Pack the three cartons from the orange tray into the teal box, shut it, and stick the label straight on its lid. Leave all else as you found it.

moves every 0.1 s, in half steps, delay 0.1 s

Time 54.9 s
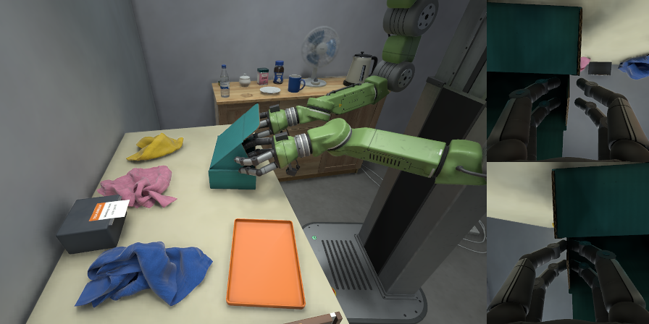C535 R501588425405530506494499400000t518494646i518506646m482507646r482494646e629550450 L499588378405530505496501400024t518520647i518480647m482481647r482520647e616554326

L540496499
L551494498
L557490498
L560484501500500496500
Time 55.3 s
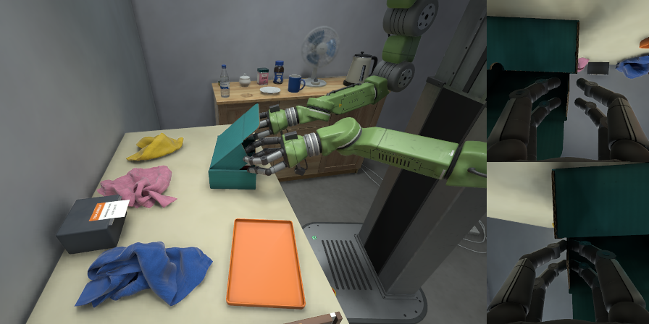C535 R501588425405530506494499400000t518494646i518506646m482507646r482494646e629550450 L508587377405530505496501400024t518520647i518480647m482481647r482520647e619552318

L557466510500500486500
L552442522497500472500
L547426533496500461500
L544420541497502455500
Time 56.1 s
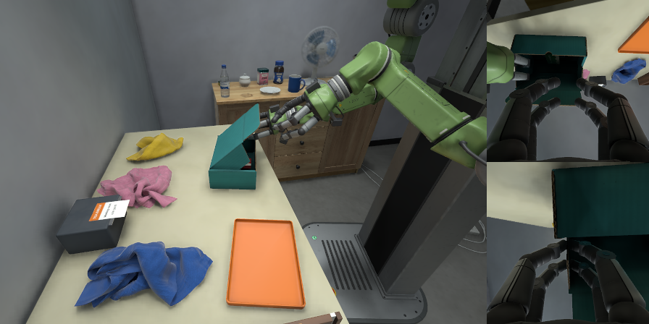C535 R501588425405530506493499400000t518494646i518506646m482507646r482494646e629550450 L525566388425566504495501400024t518520647i518480647m482481647r482520647e609552324

Ri500473483m500468479 L457450545498502466500
L464464530499502476500
L480478516500502486500
L493490505
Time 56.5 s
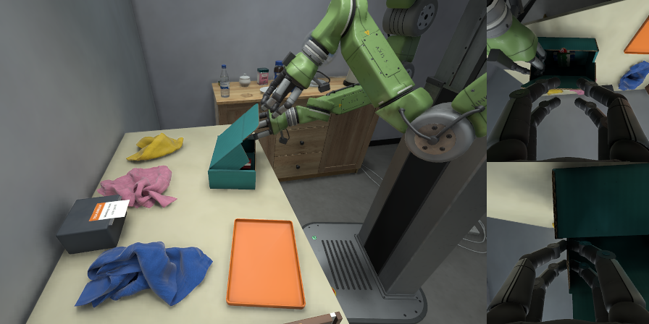C535 R501588425405530506494499400000t518494646i518506646m482507646r482495646e629550450 L518557397443582504494500400024t518520647i518480647m482481647r482520647e594550347

L500496500500500498500
hold
hold
hold
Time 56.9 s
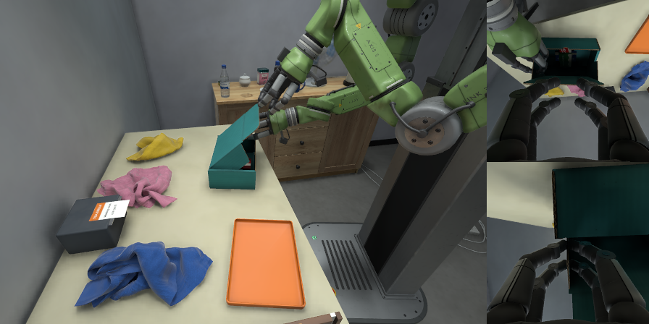C535 R501588425405530506493499400000t518494646i518506646m482507646r482494646e629550450 L517555398446584504493500400024t518520647i518480647m482481647r482520647e591549350

L494512499
L486526500
L478538502
L476542501500498502500
L478538500
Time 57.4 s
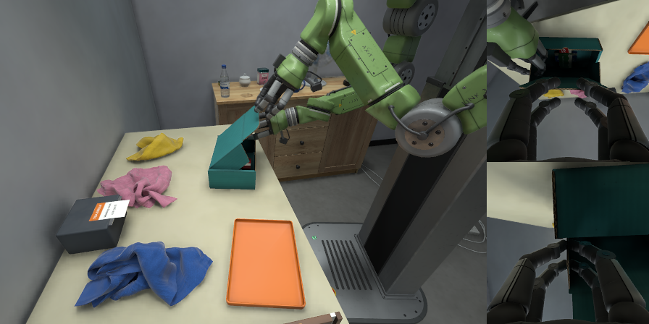C535 R501588425405530506493499400000t518494646i518506646m482507646r482494646e629550450 L514560398446584504493500400024t518520647i518480647m482481647r482520647e591550349

L486528498498504498500
L504516496489520489500
L521510492478534481500
L529512491476540485500
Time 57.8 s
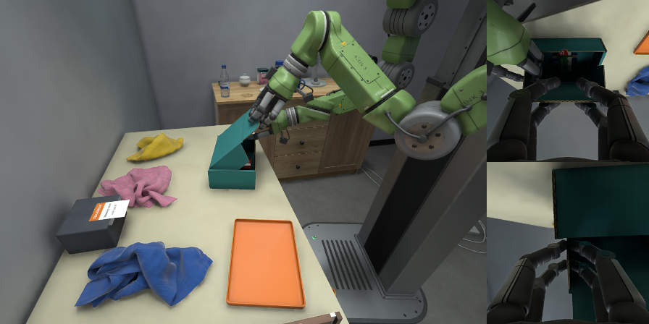C535 R501588425405530506493499400000t518494646i518506646m482507646r482495646e629550450 L511567398449586503489497401024t518520647i518480647m482480647r482520647e591551349

L531522489480538496500
L527536491485526510500
L519542490488518517500m500495502
Rr500528483 L511516491491510509500m500491504
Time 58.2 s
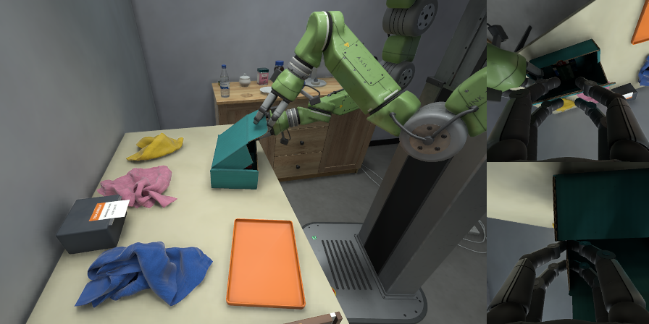C535 R502589425405529506494499400000t518494646i518506646m482507646r482495646e630550450 L516569398451587504466485407022t520518646i518480647m482487644r482520647e594552346

L503482494495506493500t498503500m500488505e487500513
L494464499495502487500t499504500m500487504e468492531
L490466501497500490500m500486504e466490530
L494478501499500494500m500487503e478492520
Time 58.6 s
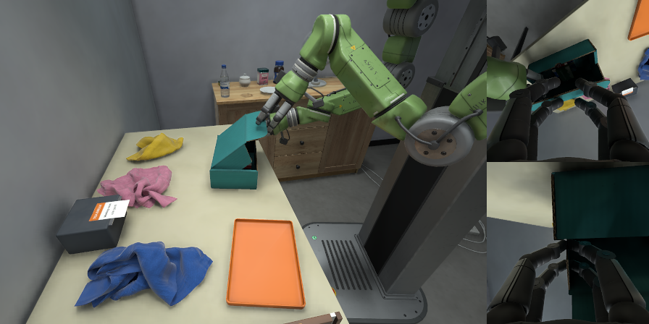C535 R501588425405529506494499400000t518494646i518506646m482507646r482495646e629550450 L517568396450587504462482409023t518519646i518480647m482485645r482520647e594552346

Ri500473484r500529482 Lt499502501
R502498498
Lt500501501
Rt500515492i500479489m500475486r500523487 L500500498m500495501
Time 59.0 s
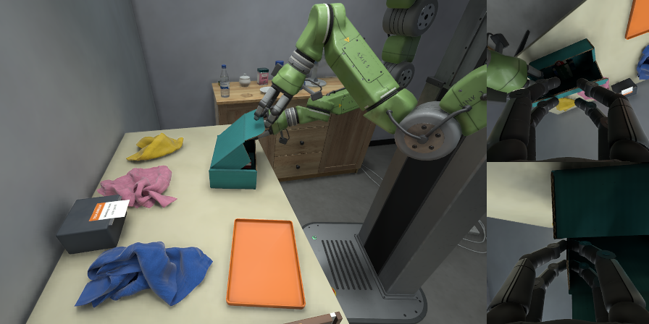C535 R501588425405529506493499400000t518494646i518506646m482507646r482494646e629550450 L516565397453588503462483409024t518521646i518480647m482477647r482520647e591551349

Rt500505498i500492497m500491496r500508497
R502498498t500499500i500501500m500501500r500499500 Lm500496501
Rt500499500 Lm500497501
Rt500499499i500502499m500501499r500499499 Lm500498501
Rt500499499i500502499m500502499r500499499
Rt500495500i500506500m500505500r500493500 Lt500501500m500499500
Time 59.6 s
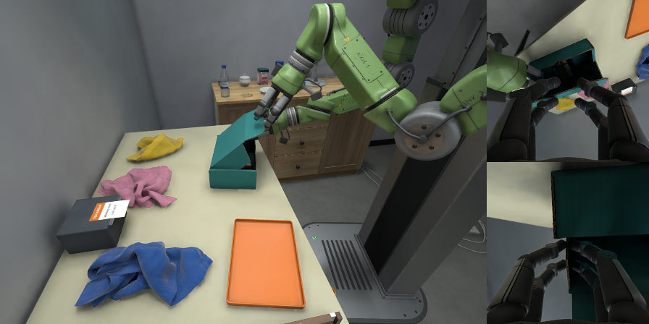C535 R501588425405529506493499400002t518490646i518508646m482509646r482491647e629550450 L516565397453588503462483409025t518521647i518480647m482477647r482520647e591551349

Rt500488500i500512501m500511501r500486500 Lt500499500m500499500
Rt500483500i500516501m500516501r500483500
Rt500482500i500518501m500518500r500482500 Lm500501500
Rt500483500i500519500m500519500r500482500
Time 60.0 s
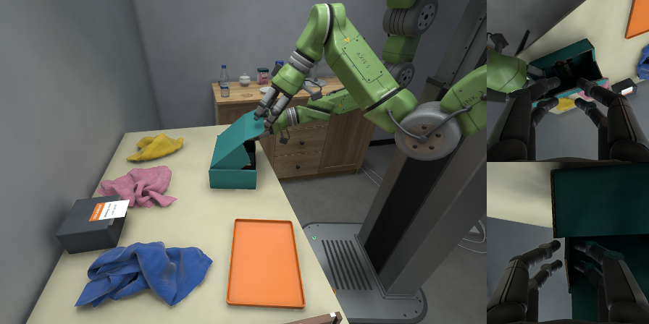C535 R501588425405529506494499400024t518479646i518519646m482519647r482480646e629550450 L516565397453588503462483409024t518520647i518480647m482477647r482520647e591551349

Rt500484500i500519500m500519500r500482500
Rt500483500i500519500m500519500r500482500 Lm500501500
Rt500485500i500517500m500517500r500483500 Lm500502500
hold
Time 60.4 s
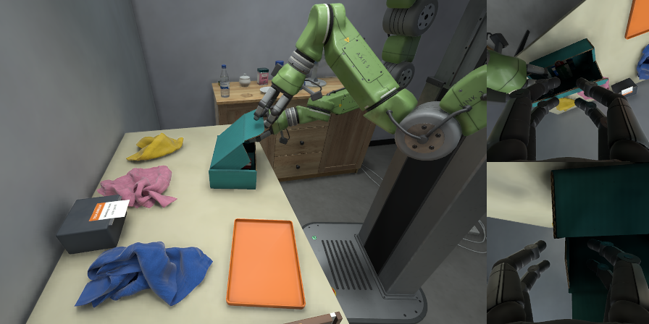C535 R501588425405529506494499400074t518454646i518544647m482545647r482456647e629550450 L516565397453588503462483409024t518520647i518480647m482478647r482520647e591551349

hold
hold
Lm500501499
Ri500501500
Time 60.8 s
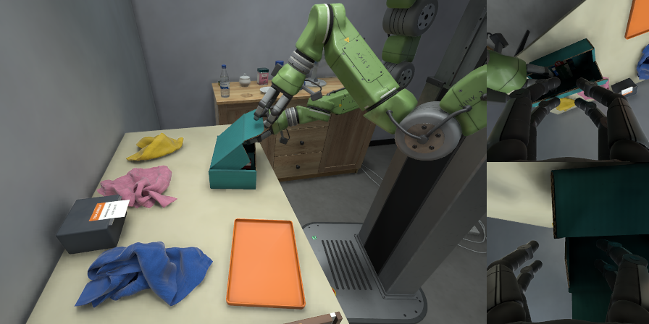C535 R501588425405529506493499400089t518447646i518552647m482552647r482447647e629550450 L516565397453588503462483409024t518520647i518480647m482480647r482520647e591551349

hold
R502498498
Lm500499500
R504498498
hold
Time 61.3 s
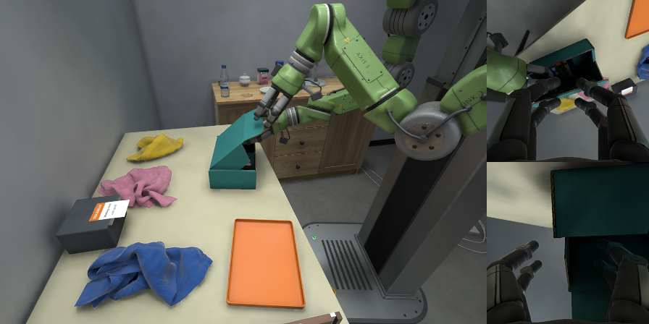C535 R501588425405529506494499400089t518447646i518553647m482552647r482447647e629550450 L516565397453588503462483409024t518520647i518480647m482481646r482520647e591551349

R506498501
R518498500 Lm500498501
R534496498
R551494496
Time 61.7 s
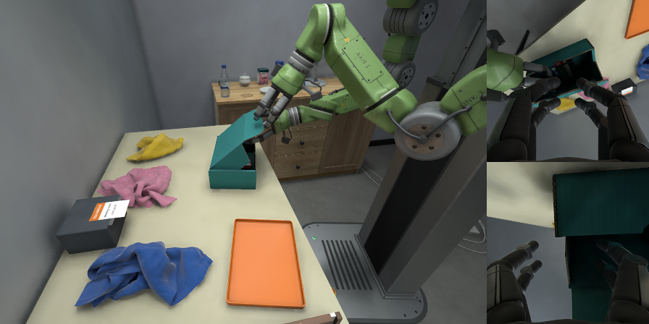C535 R504588425405530506493499400089t518447646i518553647m482553647r482447647e631549451 L516565396453588503462483409024t518520647i518480647m482481646r482520647e591551349

R559492499500502500500
R557492514500508498500 Lm500498501
R547492533499514494500
R528494557499522492500
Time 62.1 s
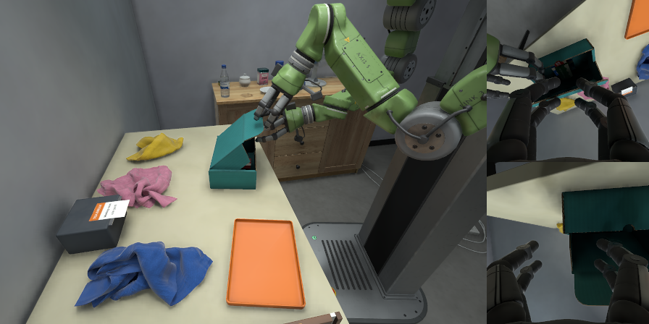C535 R515586427405531509490499401089t518447646i518553647m482553647r482447647e636546459 L516565396453588503462483409024t518520647i518480647m482481646r482520647e591551349

R510494576499528488500 Lm500497501
R486496585500526480500
R466496585499518472500
R447494575498508466500
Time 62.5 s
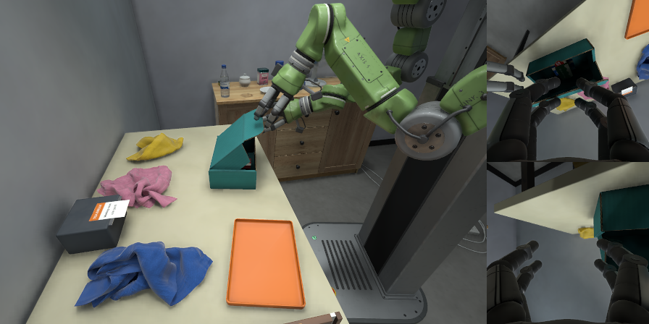C535 R516586443413542525473500404090t518447646i518553647m482553647r482447647e641543455 L516565397453588503462482409024t518520647i518480647m482481646r482520647e591551349

R435492559496498463500e427508419 Lm500496501e500502500
R423492544495490459500 L500500500
R414494531493486455500
R408496510491484453500
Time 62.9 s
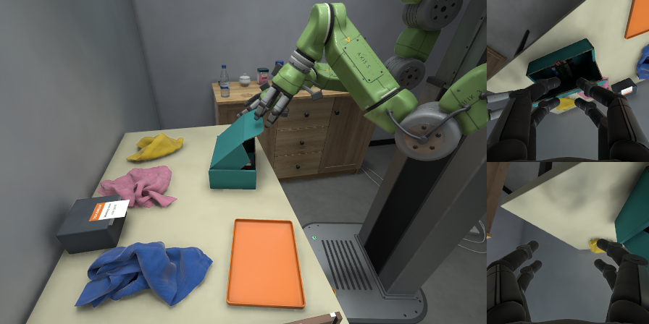C535 R499586455429568520477504403090t518447646i518553647m482553647r482447647e620547438 L516565396453588503462483409024t518520647i518480647m482480647r482520647e591551349

R406494493491484455500
R408494480489484456500 Lm500498501
R410494474489484458500
R430494478492488467500
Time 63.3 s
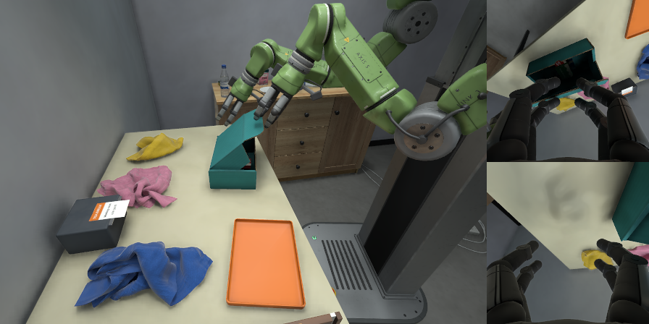C535 R480586452452587507489502401090t518447646i518553647m482553647r482447647e586544440 L516565397453588503462483409024t518520647i518480647m482480647r482520647e591551349

R452496482493492475500
R475498491496494485500
R492498495
R502498498 Lm500499500
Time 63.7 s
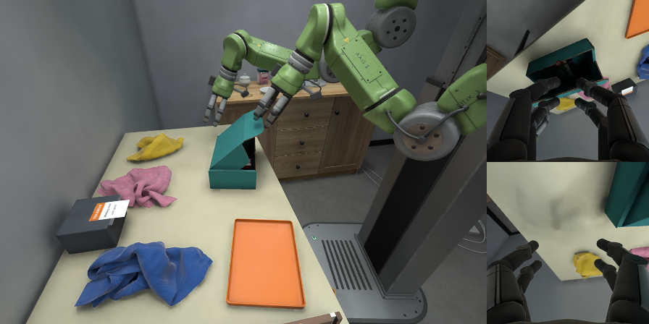C535 R473586450463593502494500400090t518447646i518553647m482553647r482447647e573540441 L516565397453588503462483409024t518520647i518480647m482479647r482520647e591551349

hold
hold
hold
hold
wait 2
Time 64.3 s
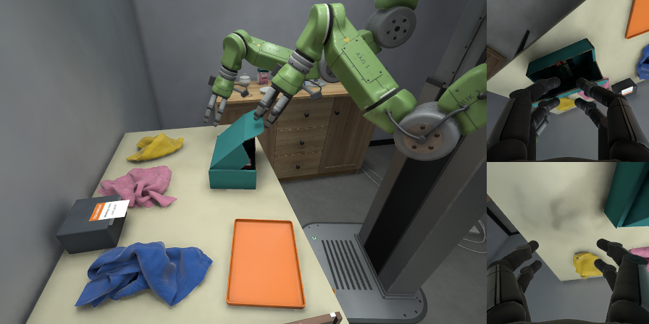C535 R473585450462593502494500400090t518447646i518553647m482553647r482447647e573539442 L516565397453588503462483409024t518520647i518480647m482479647r482520647e591551349

hold
R500500480498500498500
R497502459499500494500 Lm500500499
R490504432497498492500 Lm500500499
R486504408495496489500 Lm500500501
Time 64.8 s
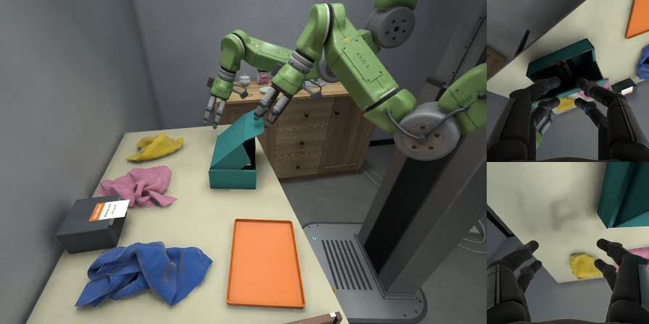C535 R472586442466594501494499400090t518447646i518553647m482553647r482447647e570539440 L516565397453588503462482409024t518520647i518480647m482480646r482520647e591551349

R484504394495496487500 Lm500500501
R485504386495498487500
R484506388495498487500
R486508394493496487500
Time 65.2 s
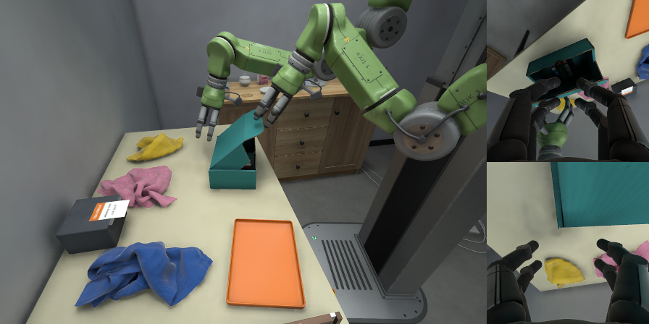C535 R469587422473596498496497400090t518447646i518553647m482553647r482447647e563536434 L516565397453588503462483409024t518520647i518480647m482480647r482520647e591551349

R496522425495496491500
R509538459496498496500 L504504500
R520534486 L510520501500496504500
R523518497 L514540504499492512500m500499500
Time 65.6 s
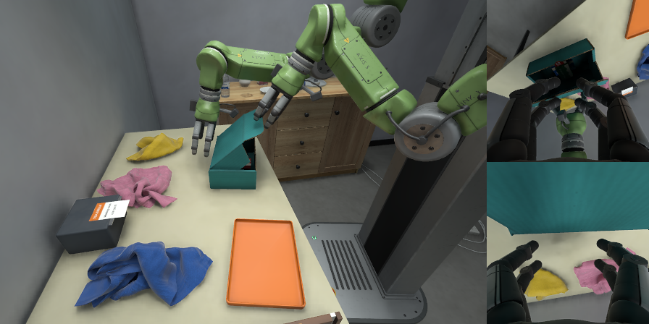C535 R469593409479598495497495400090t518447646i518553647m482553647r482447647e557533429 L516566397452588503462483409024t518520647i518480647m482480647r482520647e591552349

R518504500 L512548503500494518500
L506546501502498522500
L498546500501500528500
L492548499500500532500m500495502
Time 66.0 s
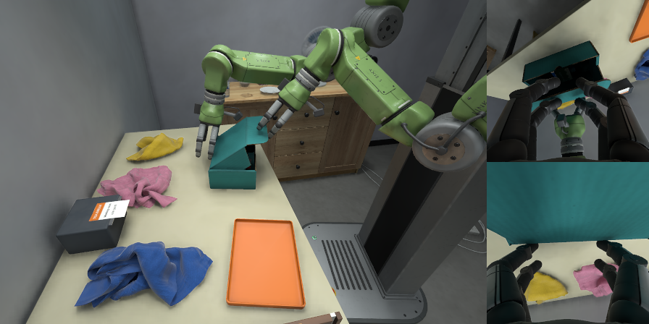C535 R471594409478598495497494400089t518447646i518552647m482553647r482447647e560535429 L518574397441581501468478408023t519519647i518480647m482483645r482520647e598554342

L486542500500502534500t499501500m500494503
L484534500498500532500m500493504
Rt501500501i500501499 L486528500502496520500t498499499m500491505
L486524502508492505500m500491505
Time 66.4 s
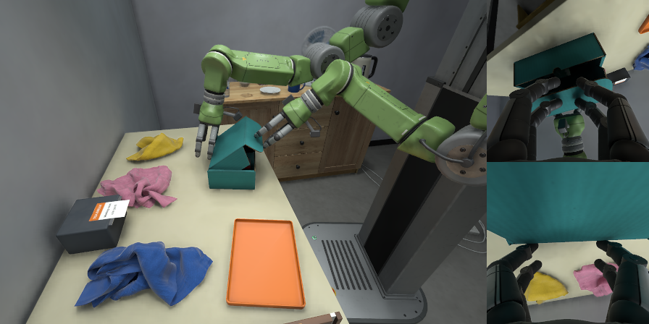C535 R471594408479598495497494400090t518447647i518552647m482553647r482447647e560535429 L515582397424565502475473407023t519519646i518480647m482483645r482520647e604555333

Ri500502499 L479516504515486490500m500491505
L477510505520482482500m500491503
L483504506513486487500
Ri500502500 Lt501500500m500497500r500502501
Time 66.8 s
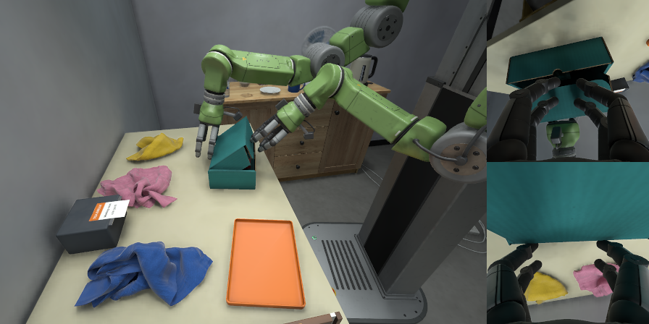C535 R471594408479598495497494400090t519447647i518552646m482553647r482447647e560535429 L512585397429570502482485403023t518520646i518480647m482475649r482518646e603555336

Rt500501499 Lm500504498r500503501
Lm500506498r500503502
Lr500504502
hold
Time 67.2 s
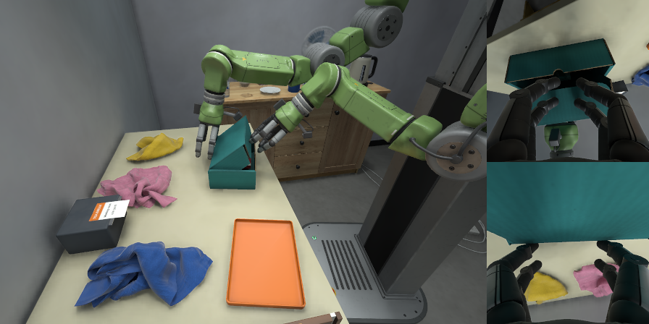C535 R471594409479598495497494400090t518447646i518553647m482553647r482447647e560535429 L511585398429571501483485403023t519520646i518480647m482478647r482519646e602555337

hold
hold
Ri500502500 L498498502502500498500r500503502
hold
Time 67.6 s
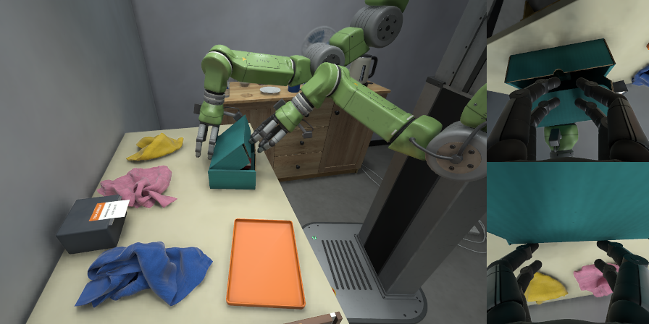C535 R471595409479598495497494400090t518447646i518553647m482553647r482447647e560535429 L511585398430571501483485403023t519520646i518480647m482479647r482520646e602555337

hold
Rt500500501
Rt500499501
hold
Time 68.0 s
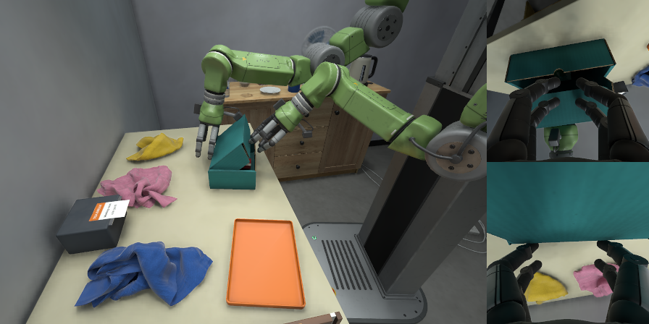C535 R471594409479598495497494400090t518447647i518553647m482553647r482447647e560535429 L511585398430571501483486402023t519520646i518480647m482479647r482521647e602555337

hold
R504498500 L498500502
R506486501506502499500 L494500499506502501500r500501500
R512470501510506499500 L492500497514504502500
R527460493508504499500t501500499 L494500497520502502500
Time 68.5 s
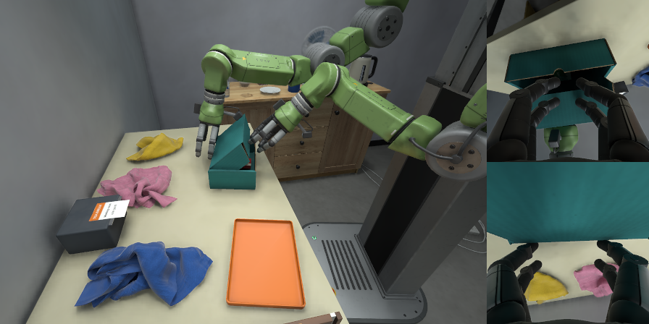C535 R471594409479598497496496400091t518447647i518553647m482553647r482447647e560535428 L511585398430571503483487402023t519520646i518480647m482479647r482521647e602555337

R544458485 L498500500522500502500
R552462486t500500499e536496500 L500500502520498504500e509502491
R551466492 L500500502516496504500
R545474497t499500500i500499500 L500500502512496501500
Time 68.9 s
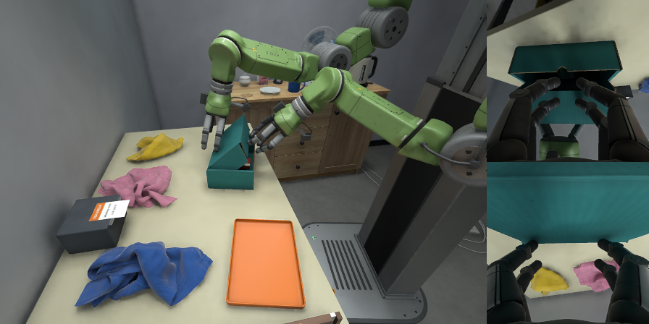C535 R479584406478598500494499400092t519447646i518554647m482553647r482447647e567534428 L510585398428568513484501401023t519520646i518480647m482479647r482520646e606555333

R534482500
R522494500 L498500502
hold
Rt501501501i500498500
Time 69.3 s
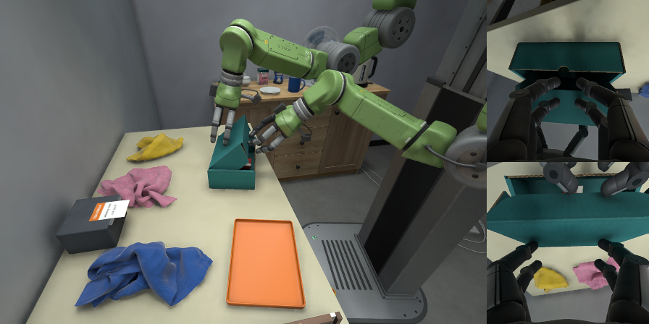C535 R484580406478598500494499400092t518447646i518554646m482553647r482447647e570534429 L510585398428568514485505401023t519520646i518480647m482479647r482520646e606555332

R506504501502498498500
hold
Ri500497500
L500498502500500498500
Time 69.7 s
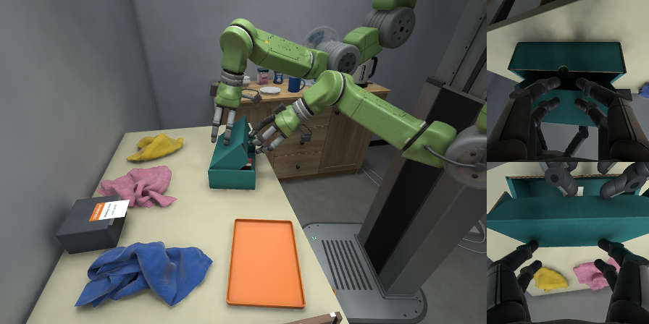C535 R485580406479598501494500400091t518447647i518555646m482553647r482447647e570534428 L510585398428568514485505401023t519520646i518480647m482479647r482520646e606555332

R510508499500500498500 L504510502501500490500
R514512498i500497501 L508524503500500482500
R516516498i500497501 L508530503498500480500r500503502
R514518498500500500500 L506528501496500483500
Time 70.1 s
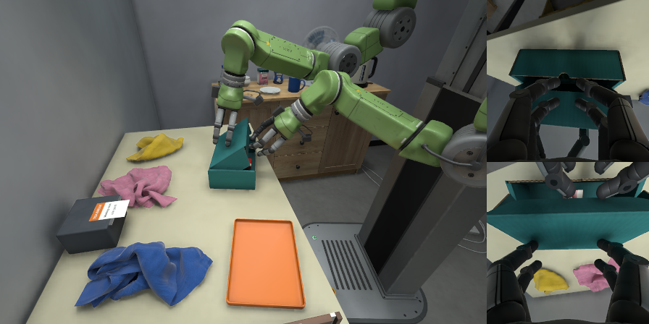C535 R486582406479598501494500400090t519447647i518553647m482553647r482447647e571535429 L512590398435574514486506401023t519520646i518480647m482479647r482520646e605556334

R514518500t500501499 L504522500495500487500
R514518500 L504516500497500490500
R512518499500500502500 L512508499499498494500
R512518499502500502500i500499500 L524498499498496498500
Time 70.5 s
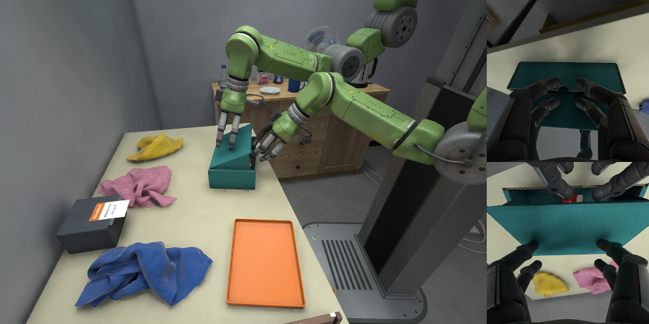C535 R488584406478598501493499400089t518447646i518552647m482553647r482447647e574537429 L513594398440579512487505401023t519520646i518480647m482479647r482521648e604556336

R512518501502500504500 L536490500r500502500
R512522501502500504500i500500501 L542484499
R512522499501498506500t500500501 L549480497500500504500r500499499
R512524499501498506500t500499501 L549476497501500506500r500498499
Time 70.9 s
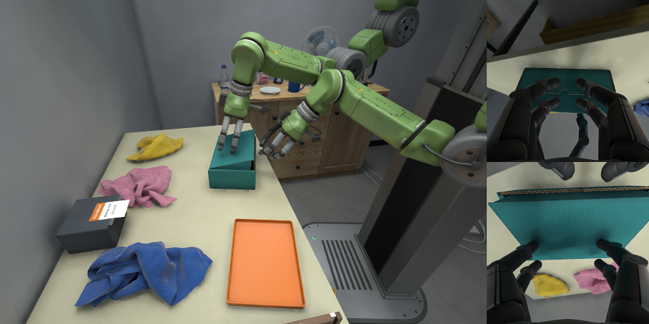C535 R490587405475597501493499400088t518448646i518552647m482553647r482447647e577539430 L522591397439579510488504401023t519520646i518480647m482479647r482522647e606555331

R510522501501498506500i500501500 L542474499501500510500
R508520501502500504500t500499500 L532472500501500512500
R504518500502500504500 L520472500501498512500
R504516500 L510476499501498510500
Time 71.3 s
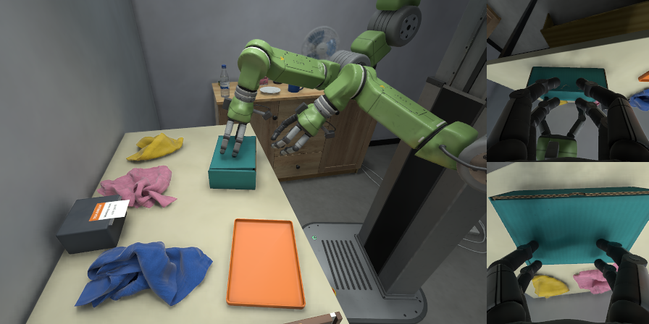C535 R491590405471596501493499400089t518447647i518552647m482553647r482447647e580541431 L528586397434574511488504401023t519520646i518480647m482479647r482521647e608554326

Ri500502500 L504484500
hold
L502498500
hold
R504504500502496500500t500497500i500505500m500503500r500497500 L500500500500500502500t500498500i500502500m500503500r500497500
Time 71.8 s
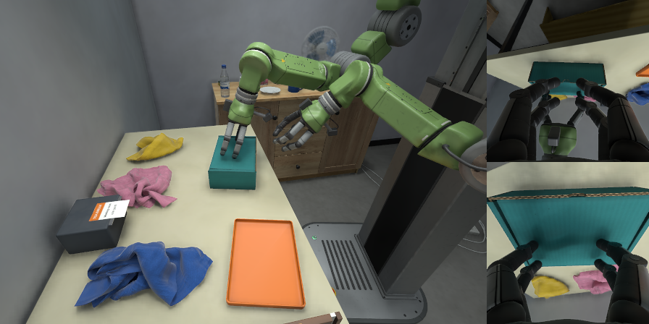C535 R491591405471596501493499400089t518447647i518552647m482553647r482447647e581541431 L529583397431572511489504401023t519520646i518480647m482479647r482521647e608554325

R504494500508478499500t501490499i500512499m500509500r500492500 L487500492494504501500t500497499i500506498m500506498r500494498
R500482502514456500500t500486499i500519498m500514500r500487500 L470498483488508501500t500499500i500501500m500502500r500498500
R489472511520436498500t500486501i500520499m500517500r500484500 L445496468482514502500
R475472521524426499500t500488500i500511500r500488500 L427494454473520503500
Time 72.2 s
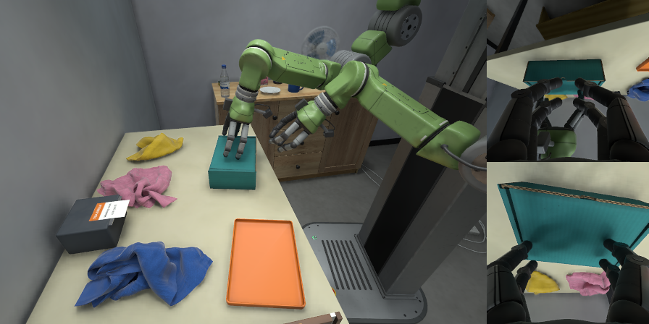C535 R490588406471596501521508403122t519432646i518571646m482567647r482434647e580540431 L522583393431572509483496402019t519518646i518483646m482483647r482517646e609554327

R460478534524420499500t500494500i500503501 L412494446469524505500
R449486543525418497500i500498501r500498500 L404494443465524504500
R442488548525420497500 L404494443463526504500
R442488548524420499500t500501500 L404492443463526504500
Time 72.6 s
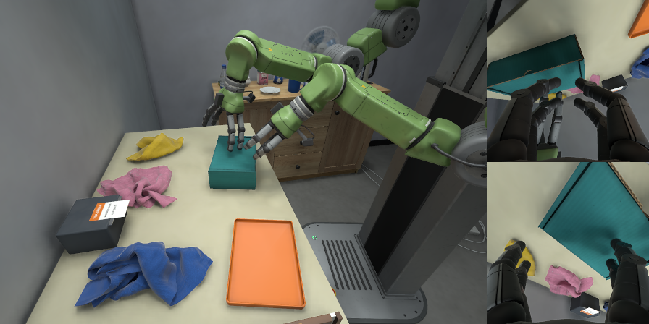C535 R480585414472596502571521432126t519426646i518574647m482573647r482427647e572535431 L503582382431572504466473410020t519518646i518482647m482482647r482518647e606555335

R444488548524418499500 L402492441464526502500
R451488545524422499500 L404492441466524502500
R460490536518438500500 L404492441464526502500
R473494525512458499500 L404494443464526500500
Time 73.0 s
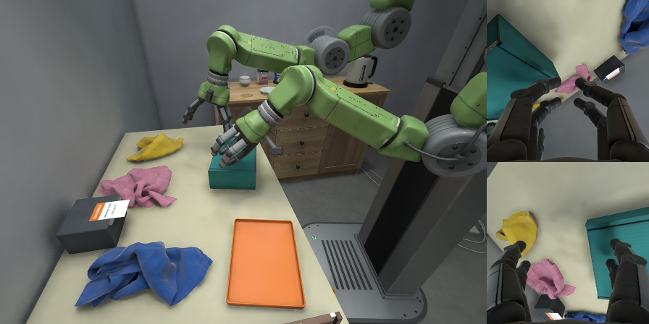C535 R470583423473596502594527478126t519427647i518573647m482573647r482427647e564531433 L485581371431572500453455424020t519518646i518482647m482482647r482518647e598555341

R487496513508478501500 L404494443464526500500
L404492441464524500500
L406492443464526500500
L404492443464526498500
